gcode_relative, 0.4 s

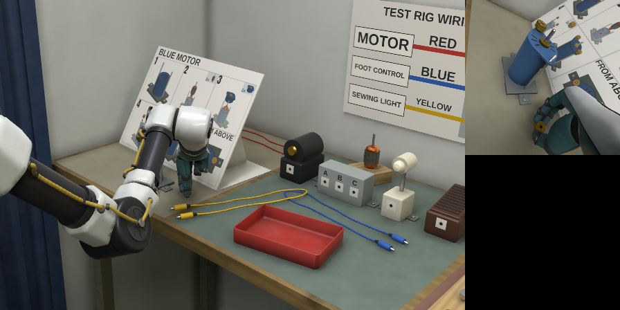R 589 -394 877, 0 0 -100, 98 20 0, 12, tips 14 31 124, 24 57 125, 7 60 126, -10 43 56, -22 42 51. Base. Camera -661 -599 1477, 92 7 -38, 9 -100 2

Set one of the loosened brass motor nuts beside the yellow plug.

G91 G1 X0.0 Y0.0 Z0.0 A0.0 B0.0 C0.0 S28.4
M100 (thumb) -0.9 -15.4 1.4
M100 (index) 1.4 14.7 1.2
M100 (middle) 0.0 15.7 2.2
M100 (ring) 0.1 -1.2 2.1
M100 (little) -0.4 -1.0 1.1
